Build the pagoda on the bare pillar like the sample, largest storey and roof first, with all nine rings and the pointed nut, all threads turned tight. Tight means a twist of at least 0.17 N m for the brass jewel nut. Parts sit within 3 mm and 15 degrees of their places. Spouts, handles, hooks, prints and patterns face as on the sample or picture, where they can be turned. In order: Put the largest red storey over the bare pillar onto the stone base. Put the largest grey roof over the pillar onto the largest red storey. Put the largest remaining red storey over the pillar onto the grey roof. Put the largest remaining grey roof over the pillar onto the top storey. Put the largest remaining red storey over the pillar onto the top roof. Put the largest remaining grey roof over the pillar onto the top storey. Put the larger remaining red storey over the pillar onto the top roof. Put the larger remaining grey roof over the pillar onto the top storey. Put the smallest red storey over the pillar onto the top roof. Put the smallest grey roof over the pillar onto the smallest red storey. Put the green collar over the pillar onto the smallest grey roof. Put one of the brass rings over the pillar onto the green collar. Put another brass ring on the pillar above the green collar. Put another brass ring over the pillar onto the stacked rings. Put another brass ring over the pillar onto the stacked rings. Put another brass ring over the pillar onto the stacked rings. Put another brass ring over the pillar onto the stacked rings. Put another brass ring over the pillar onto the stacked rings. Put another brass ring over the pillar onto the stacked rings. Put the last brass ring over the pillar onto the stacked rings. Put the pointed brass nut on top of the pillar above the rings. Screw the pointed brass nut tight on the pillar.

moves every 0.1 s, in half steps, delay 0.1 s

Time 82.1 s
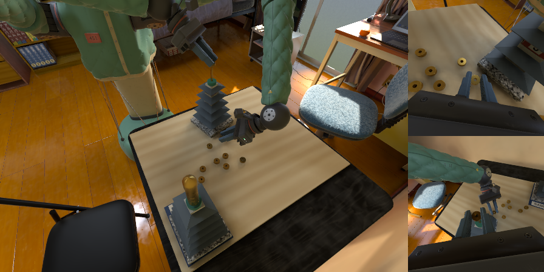C550 R507578385568567469459500409021e353506371 L514635361428567517524501597021e552521456

R498548502e519540485 L497420512502494500500
R498528502 L497416514500492500500
R496514502 L497414518500492500500
R496504502 L499414520500494500500
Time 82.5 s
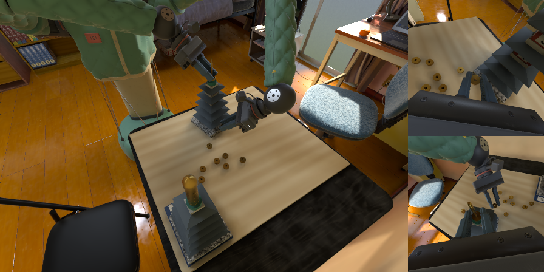C550 R507588385568567469459500409021e355510369 L513621363427567514520500598021e552515463

R498498502500500500516 L497418522500494500500e498474532
L497418524500494500500
L497418526500492500500
L496420530502492500500
